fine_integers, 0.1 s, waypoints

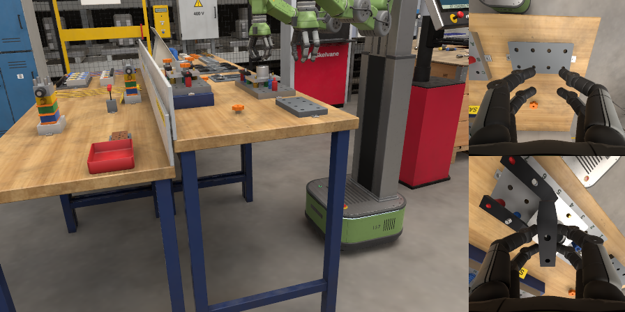R 539 -20 1026, 0 0 -100, -68 73 0, 23, tips 18 -18 146, 18 21 146, -18 20 146, -18 -19 146. L 529 417 1068, 0 0 -100, -1 100 0, 36, tips 19 26 147, 18 -26 147, -18 -26 147, -18 26 147. Base. Camera 1100 1610 1225, -23 -90 -37, -96 26 -4
53926,-1985,102628,11503,-29181,-11,2300,1845,-1839,14558,1842,2062,14596,-1842,2024,14596,-1842,-1886,14599,52859,41676,106821,-132,31378,-42,3622,1856,2608,14664,1842,-2614,14716,-1842,-2621,14681,-1842,2619,14670,0,0,0

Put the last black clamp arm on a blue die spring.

53869,3377,103648,16311,-26865,-50,831,1843,1103,12954,1842,-2340,11993,-1842,-2192,12077,-1842,2255,12074,52838,41619,106852,-194,31395,-22,3631,1856,2614,14662,1842,-2624,14711,-1842,-2631,14676,-1842,2626,14665,-3,8,1
